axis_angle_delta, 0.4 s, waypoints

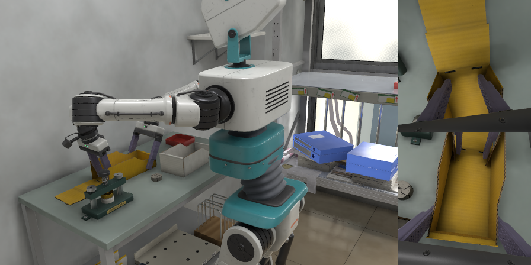R 511 72 878, 4 50 -87, 100 -8 0, 115. L 522 238 887, -2 -25 -97, 100 -7 0, 58. Base. Camera -531 1041 1476, 57 -76 -32, -81 -59 -4

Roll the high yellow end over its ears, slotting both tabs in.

right position: -0.1 0.1 -0.4; rotation: 0.39 -0.05 0.92 0.1; gripper: 11.0
left position: 0.5 7.0 0.0; rotation: 1.00 -0.03 0.00 2.1; gripper: 5.8
base: 0.0 0.0 0.0
